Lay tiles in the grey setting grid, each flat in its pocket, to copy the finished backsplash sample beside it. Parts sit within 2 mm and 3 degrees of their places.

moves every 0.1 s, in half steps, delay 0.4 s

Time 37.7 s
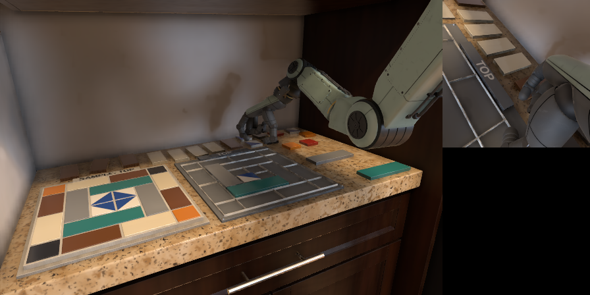C520 R528580488490599487423500563031t522521631i521591632m508552589r487548579e578542397

R531508554501532503500
R522508539502524501500
R513510523501514498500
R505506511501506498500
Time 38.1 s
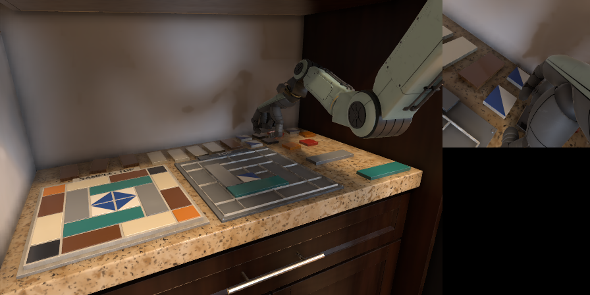C520 R537581505483598490449500586031t522521631i521591632m508552589r487548579e581538403

hold
hold
hold
hold
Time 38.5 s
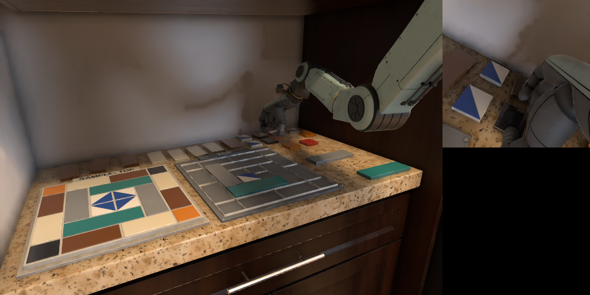C520 R541582511481598492460500592031t522521631i521591632m508552589r487548579e581537406

R499510497500504500500
R498520496500508500500
R497516498
R500510500
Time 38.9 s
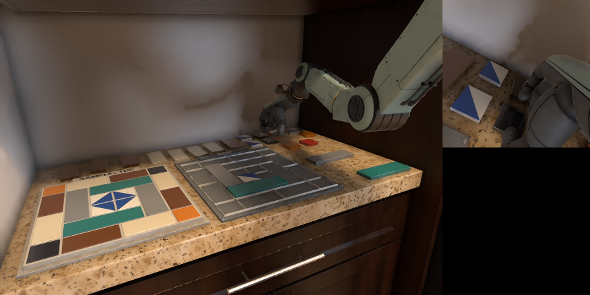C520 R541582511482598492460500592031t522521631i521591632m508552589r487548579e581537405

R501512498
R501516498t500502498i500498498
R500512500t501505498i501495498
hold
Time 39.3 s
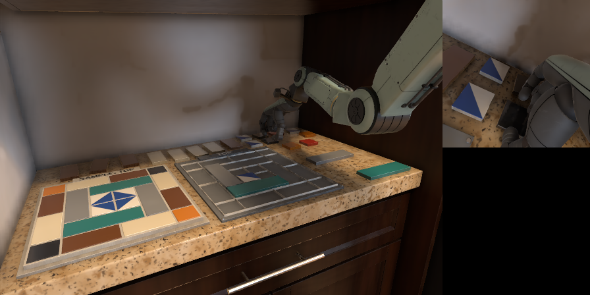C520 R540586511481598493463500593031t522521631i521591632m508552589r487548579e581538404

R500502500t500504500i500496500
Ri501495500
Rt499499501i500498500
Rt500503500i501495498m500500497r500501498
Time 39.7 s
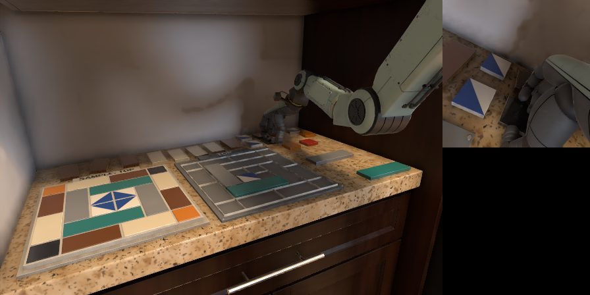C520 R540588511481598493463500593025t522525629i522587630m508552589r487548579e581538404

Rt500508498i501492496m500500496r500500496
Rt501509498i502491497
R500498500t502511496i502488496m500500496r500500497
R500490500m500500496r500500497
R499478497m500500496r500500497
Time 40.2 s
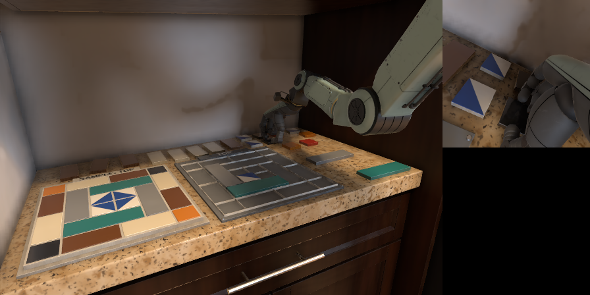C520 R540588511481598493463500593025t522525630i522586630m508552588r487549578e581538404

R495468482t500512496m500500496r500501497
R487466462m500500496r500501497
R478474440498500499500
R471484421497498498500m500501497r500501497
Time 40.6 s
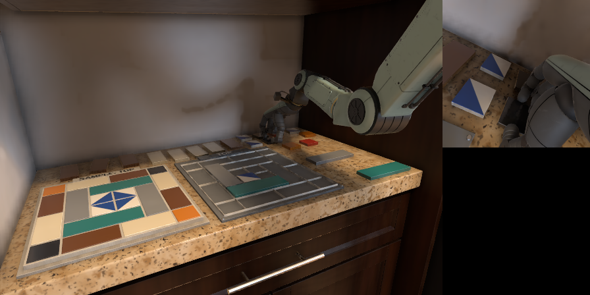C520 R541587510481598492463500593025t523525630i523585630m508552583r487548574e581538404

R468492410
R469498405496498499500
R467500404494498498500m500501499r500502499
R466500403
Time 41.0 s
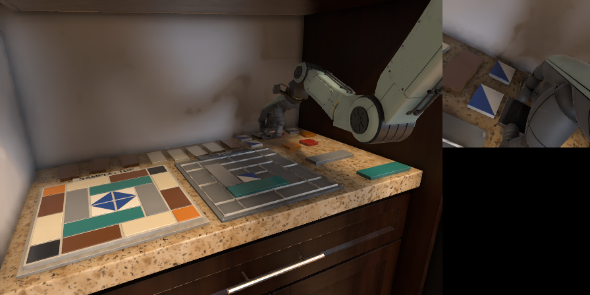C520 R537581500482598492463500593025t523525630i523585631m508552578r487549570e580545394

R466502403496498499500
R467502404494496498500
R467500404
R467500404496498499500
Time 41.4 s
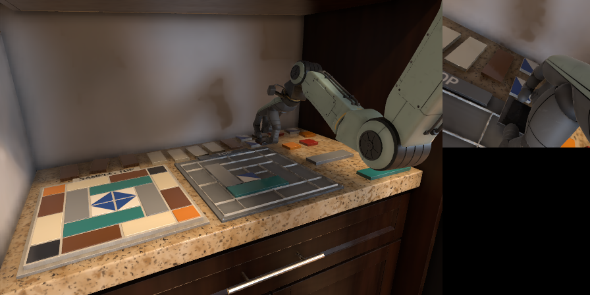C520 R530580479483598490463503593026t523525630i523585631m508554576r487551568e579552378

R466500403496498499500
R466500403496498499500
R466502403494498498500
R467502404494496498500
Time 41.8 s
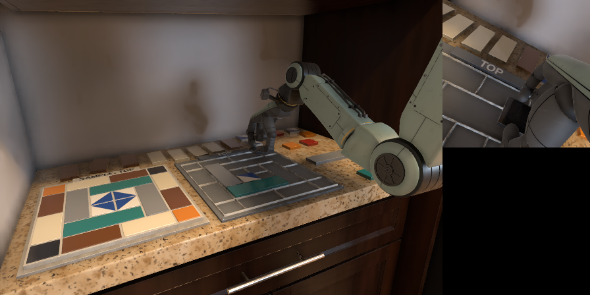C520 R523580457484598488461505592026t523525630i523585631m508554576r487552568e581557364

R468500407
R467500404496498499500
R467500404496498499500
R466500406496498499500
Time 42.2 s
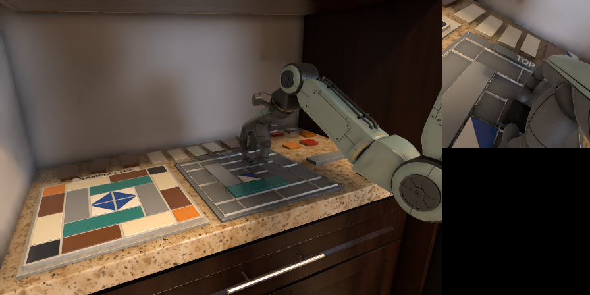C520 R516580436485598486461508592026t523525630i523585631m508554576r487552568e584559352

R467502409494498498500
R471502414
R476502427496498499500
R481504442
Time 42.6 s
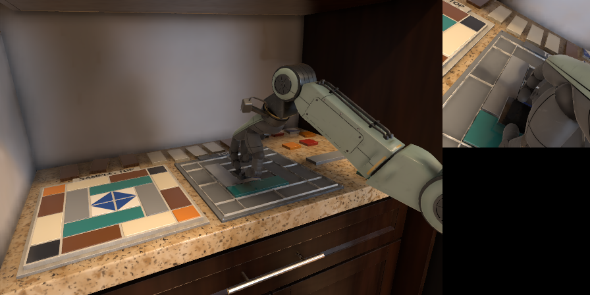C520 R509580414486598484459509591026t523525630i523586631m508554576r487552568e589560343

R485506461498498499500
R490506475
R496504488497498501500
hold
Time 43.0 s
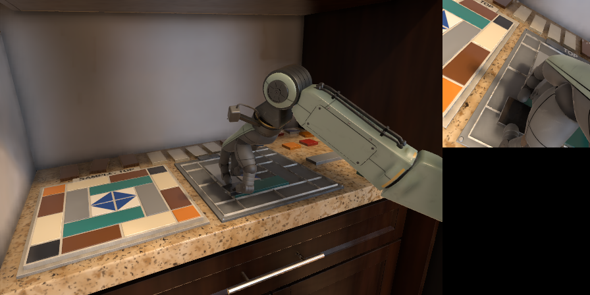C520 R503580396488597481459512590026t523525630i523586631m508554576r487552568e592560341

hold
R499504502
R497510501
R499514502
